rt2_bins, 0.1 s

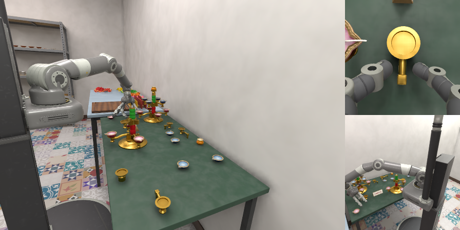R 594 324 46, -16 -47 -87, -95 32 0, 28, tips 0 -26 176, 30 124 157, 0 25 179, -30 122 159. Base. Camera -24 -896 455, 64 71 -28, 75 -66 5

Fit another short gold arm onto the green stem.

0 128 127 126 128 128 128 208 128 128 128 128 128 128 128 128 128 128 128 128 128 128 128
